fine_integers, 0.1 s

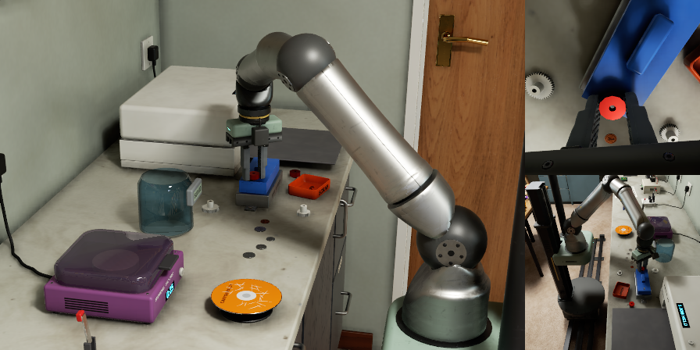R 457 -342 72, 0 0 -100, -83 -56 0, 24. Camera 77 1369 752, 19 -91 -36, -98 -21 1
45712,-34194,7211,-27696,14805,-31,2447

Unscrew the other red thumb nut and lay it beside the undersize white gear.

45713,-34205,7217,-27949,14319,-30,0
